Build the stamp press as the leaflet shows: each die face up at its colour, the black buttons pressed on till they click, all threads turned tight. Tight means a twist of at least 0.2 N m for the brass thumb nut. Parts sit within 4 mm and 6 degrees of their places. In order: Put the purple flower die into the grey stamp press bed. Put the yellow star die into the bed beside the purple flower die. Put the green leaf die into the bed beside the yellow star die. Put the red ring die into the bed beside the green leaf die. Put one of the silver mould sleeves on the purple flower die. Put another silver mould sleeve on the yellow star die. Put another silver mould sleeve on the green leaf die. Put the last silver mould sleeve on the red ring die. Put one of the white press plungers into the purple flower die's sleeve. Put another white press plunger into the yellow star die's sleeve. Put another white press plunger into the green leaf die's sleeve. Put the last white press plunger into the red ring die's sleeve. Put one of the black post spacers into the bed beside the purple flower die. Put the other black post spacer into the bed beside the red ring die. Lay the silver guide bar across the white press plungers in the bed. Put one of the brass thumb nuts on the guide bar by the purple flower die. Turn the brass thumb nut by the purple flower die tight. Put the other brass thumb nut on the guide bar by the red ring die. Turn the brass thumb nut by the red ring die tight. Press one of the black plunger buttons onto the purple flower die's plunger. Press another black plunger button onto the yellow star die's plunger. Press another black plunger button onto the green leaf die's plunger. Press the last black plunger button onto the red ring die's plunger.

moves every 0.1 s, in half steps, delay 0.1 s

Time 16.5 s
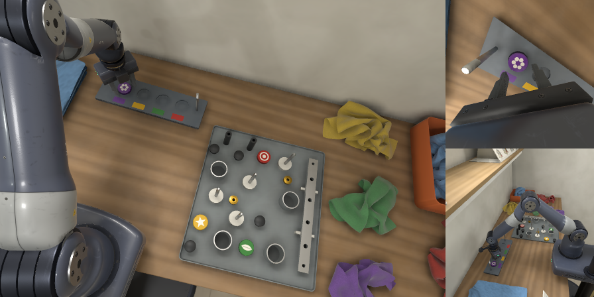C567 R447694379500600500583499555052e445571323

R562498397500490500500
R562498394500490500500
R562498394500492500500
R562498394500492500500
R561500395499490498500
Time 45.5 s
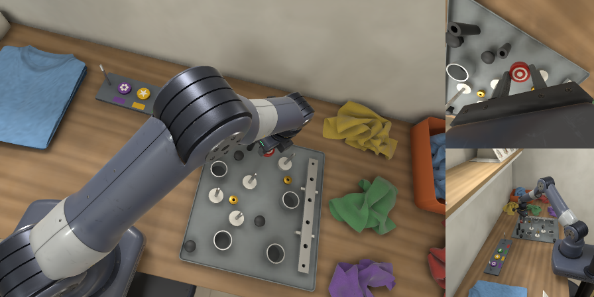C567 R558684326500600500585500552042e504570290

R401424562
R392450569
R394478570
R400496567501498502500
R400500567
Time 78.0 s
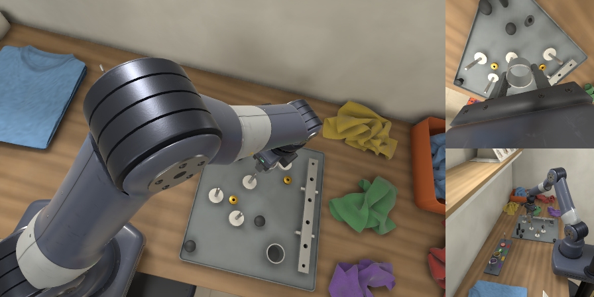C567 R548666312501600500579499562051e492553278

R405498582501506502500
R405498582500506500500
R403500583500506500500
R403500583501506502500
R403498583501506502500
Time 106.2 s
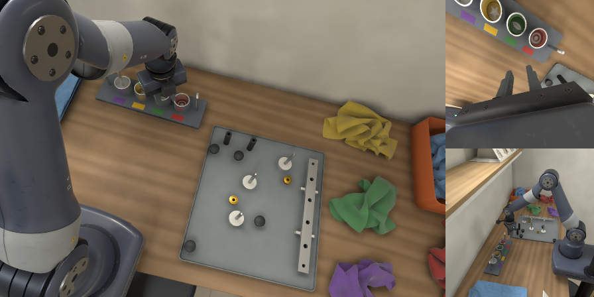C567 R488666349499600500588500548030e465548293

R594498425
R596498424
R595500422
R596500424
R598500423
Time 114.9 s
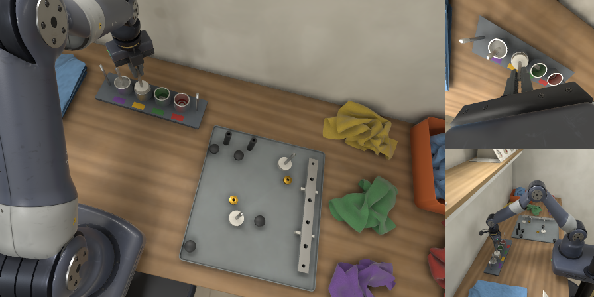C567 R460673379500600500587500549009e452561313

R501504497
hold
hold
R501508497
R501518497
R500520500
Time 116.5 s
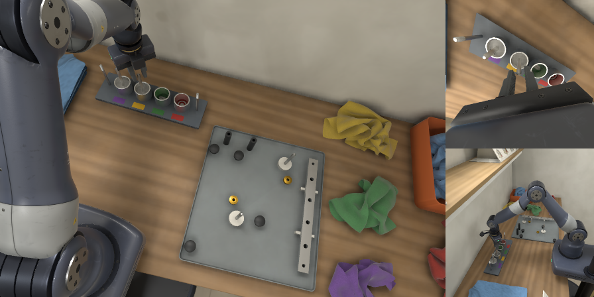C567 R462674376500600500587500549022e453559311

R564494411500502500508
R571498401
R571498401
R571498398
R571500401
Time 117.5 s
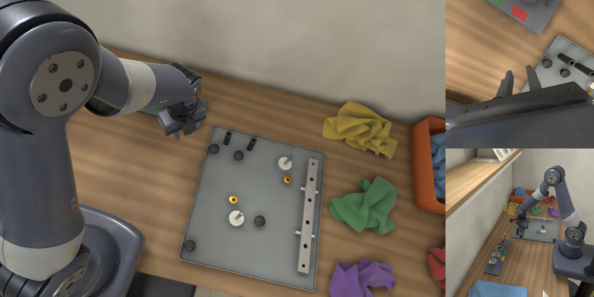C567 R500672325499600500587500549030e471545284

R572500400499502498500
R573500402
R573500402
R573498402
R571498403
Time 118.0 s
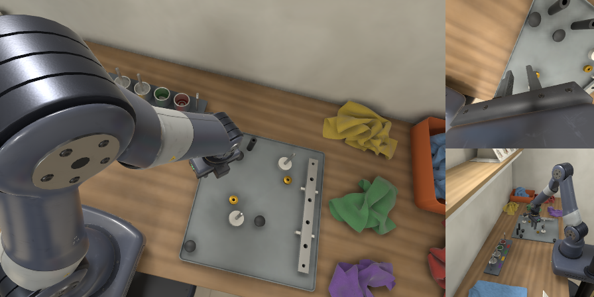C567 R517673301500600501588500548030e479544273

R569500406
R565500413
R547500438
R526500464
R512500485
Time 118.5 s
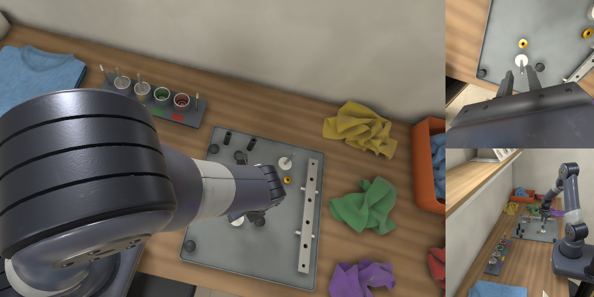C567 R535673277500600500588500548030e488545262

hold
hold
hold
hold
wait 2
R499500503
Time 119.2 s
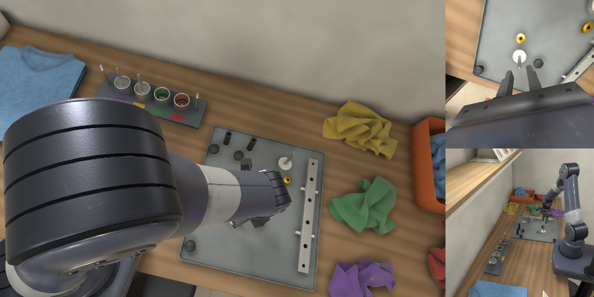C567 R536673276500600500588500548030e488546262

R497500504
hold
hold
hold
R499510498
R497522499
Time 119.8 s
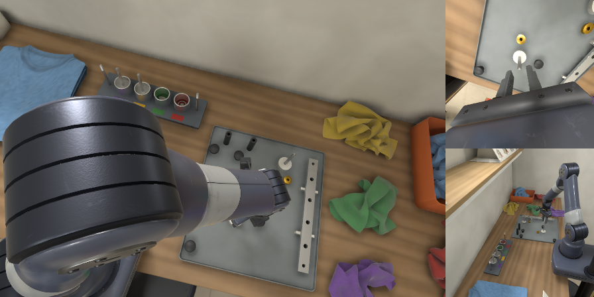C567 R536673276500600500588500548030e488546262

R497536499
R499544498
R499538498
R498528501
R498514501
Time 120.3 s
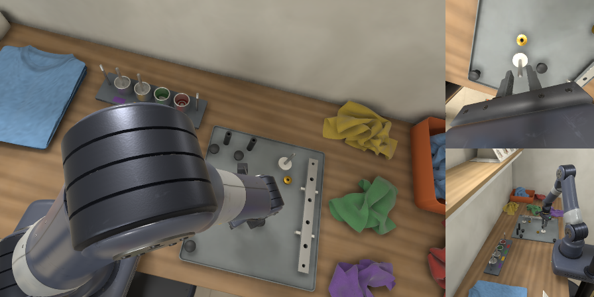C567 R536683276500600500588500548030e496551264

hold
hold
R500498500500500500470
hold
hold
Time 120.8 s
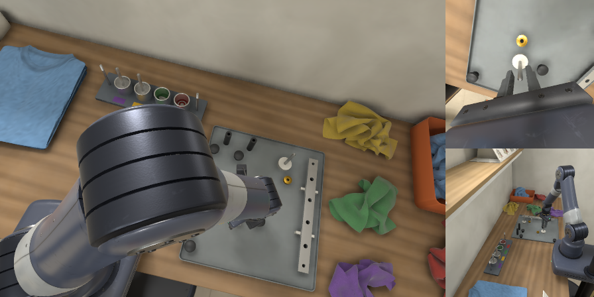C567 R535684276500600500588500548018e496551264

hold
hold
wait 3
R499484498
R496466502
R488440520
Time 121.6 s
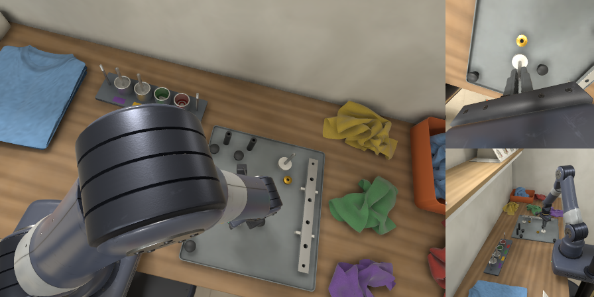C567 R536683276500600500588500548009e495551264

R474422542
R457434569
R445462589
R439484601
R437496604
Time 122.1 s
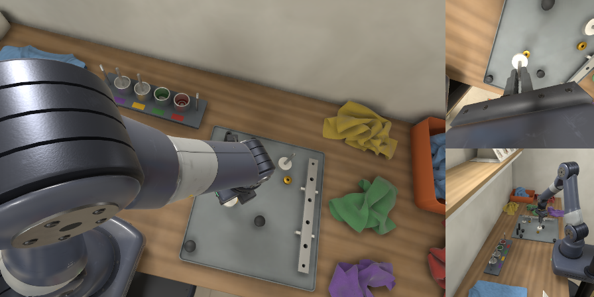C567 R525667293501600499588500548009e478542269

R438500606
R438500603
R437500602503498501500
R437500604
R437500604
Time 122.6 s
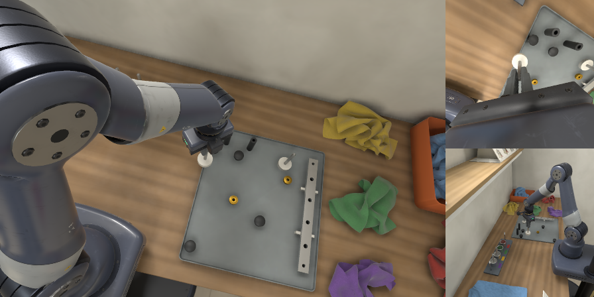C567 R510667319501600500587500549009e472543279

R438500603
R439500605501500502500
R439500605
R438500603
R437500604
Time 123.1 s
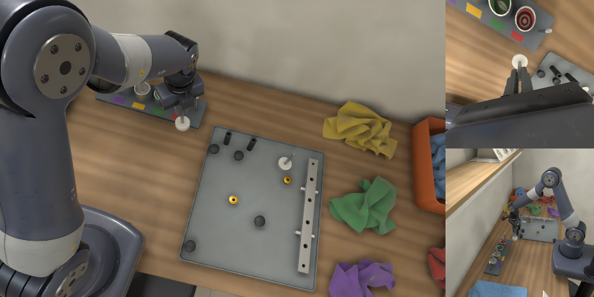C567 R493667347500600500587500549009e466548293

R439500601
R445500594500498500500
R461500565
R479500538
R492498515503500501500
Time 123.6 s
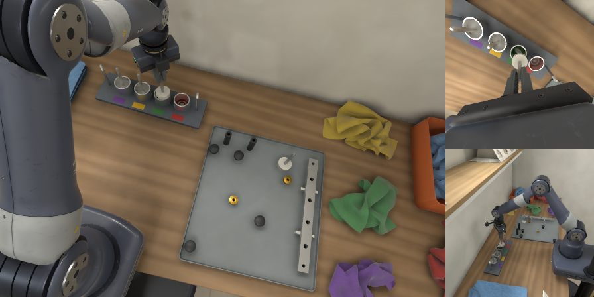C567 R477667373501600499587500550009e459557308

hold
hold
hold
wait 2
R502498495
hold
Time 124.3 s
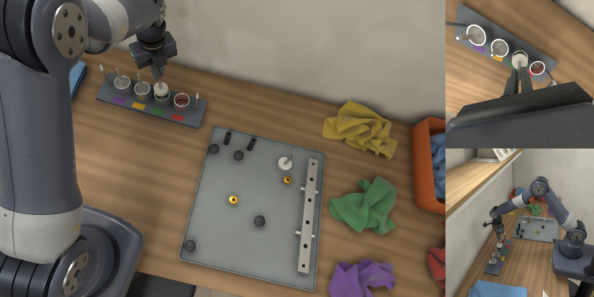C567 R476667375500600500587500549009e459557308

hold
R501498497
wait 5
R501502497
R501508497
R499514498
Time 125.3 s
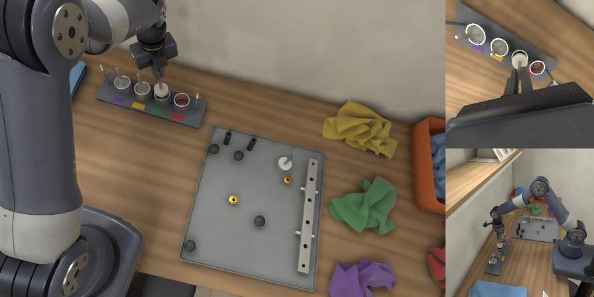C567 R477668374500600500587500549009e459558309

R499516498
R501518497
R501516497
R501514497
R499512498
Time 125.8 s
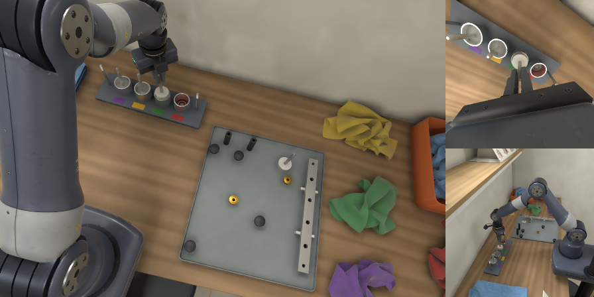C567 R477673374500600500587500549009e460560311

hold
hold
hold
hold
R501508497
R501516497
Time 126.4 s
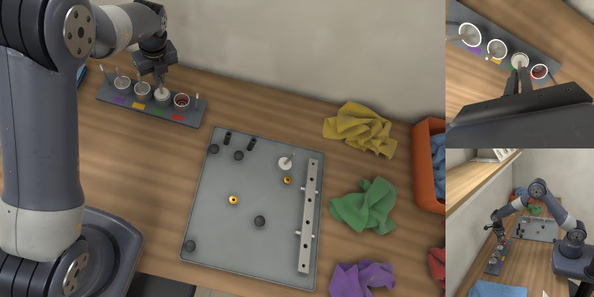C567 R476675374500600500587500550009e460561312

R502520499
R502520499500500500513
R501512497
hold
hold
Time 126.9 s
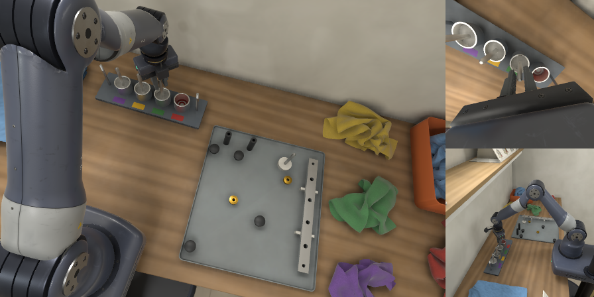C567 R477679374500600500587500550022e460563314

R499494498
R499482498
R501466497
R510448493
R526440485
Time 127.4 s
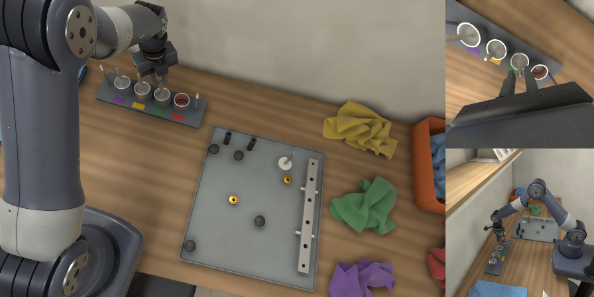C567 R477672374500600500587500550022e460559310

R557458466
R586486449500500500508
R602498441
R606498439500502500500
R609498437
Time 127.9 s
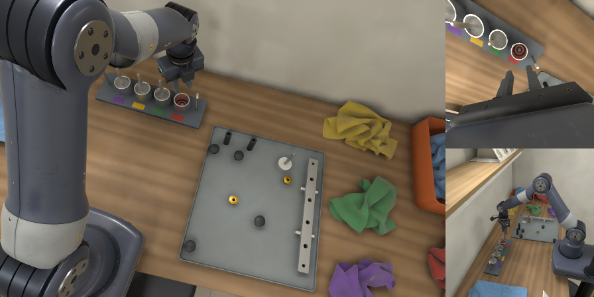C567 R500667361500600500587500549030e470555302

R609500437
R608500438
R608498438
R608498438
R609500437
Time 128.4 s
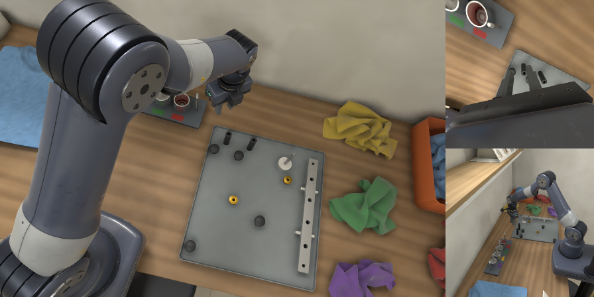C567 R527667346500600500587500549030e482556296

R609500437
R609498437
R606498439
R606500439
R606506439500502500500
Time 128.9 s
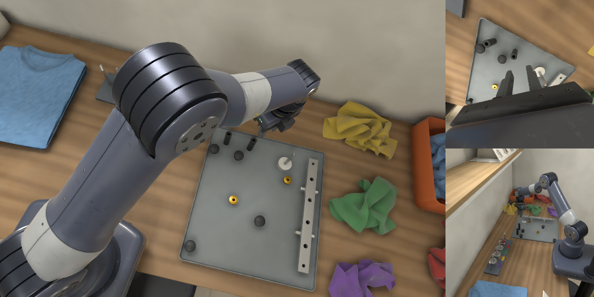C567 R560667328500600500587500549030e500564287

R597514444
R568524461
R539530475
R517520489
hold
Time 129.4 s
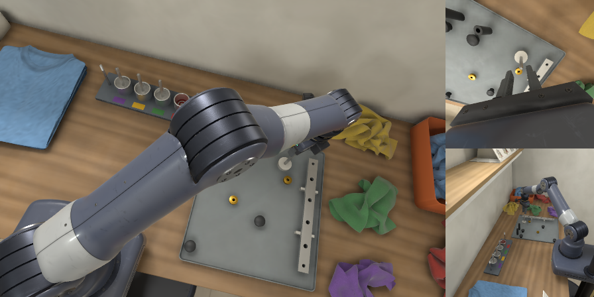C567 R577673319499600500588501548030e511574284

hold
hold
hold
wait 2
R496498500
hold
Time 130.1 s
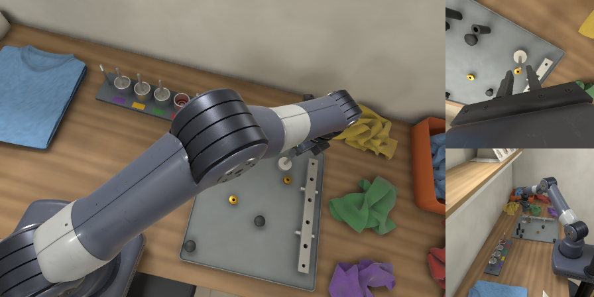C567 R577673319499600500588500548030e511574284

R496498502
hold
hold
hold
R501510497
R503522496
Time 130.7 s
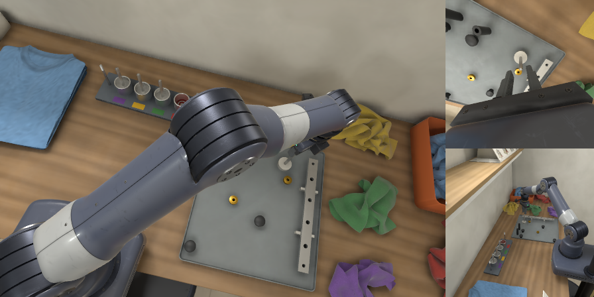C567 R577673319500600500588500548030e511575284

R501536497
R499544498
R499538498
R499526498
R498512501
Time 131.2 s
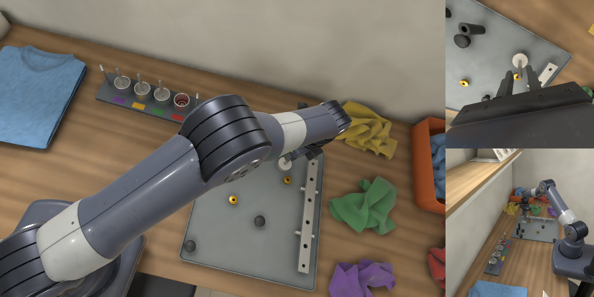C567 R577683319499600500588501548030e514580286

hold
hold
R499498498501500497470
hold
R499498498500500500500
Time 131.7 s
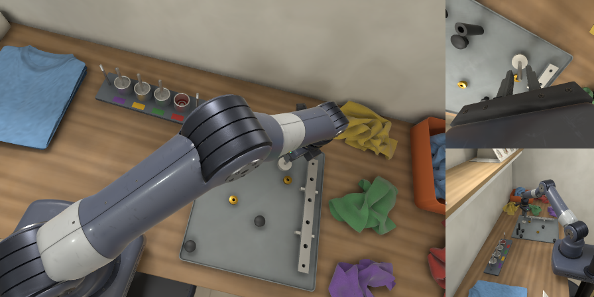C567 R577684319501600500588499548019e514580286

hold
hold
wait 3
R497482499
R494460501
R477432512
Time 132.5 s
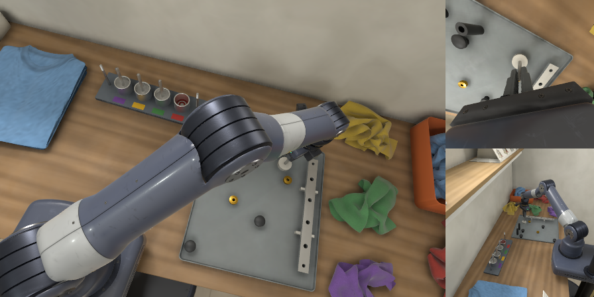C567 R577682319500600500588500548009e513577285

R453410526
R424398544
R401400557
R391420563
R389442564
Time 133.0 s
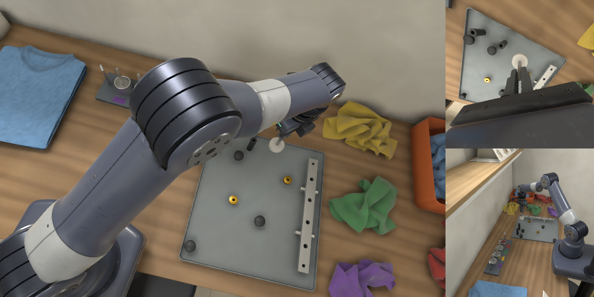C567 R559657330501600500588499548009e494559287

R391468563
R393488564
R390498565
R392500565
R392500565
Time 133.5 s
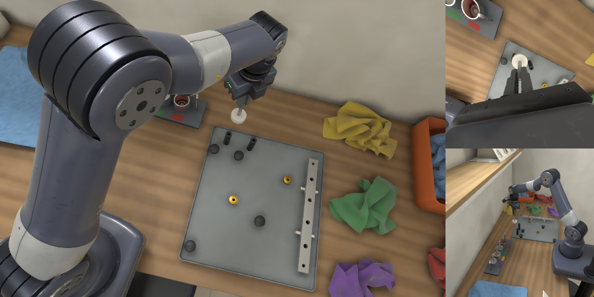C567 R529652348501600500588499548009e479552292

R391498563
R392498562
R394500561
R410506553
R432516539
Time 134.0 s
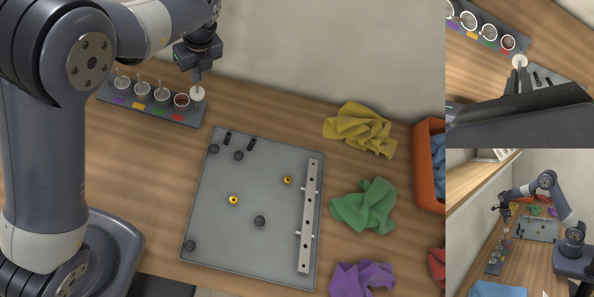C567 R500652365501600500588499548009e466552299

R462542522
R488562506
R499560498
R501542497
R501522497500500500500
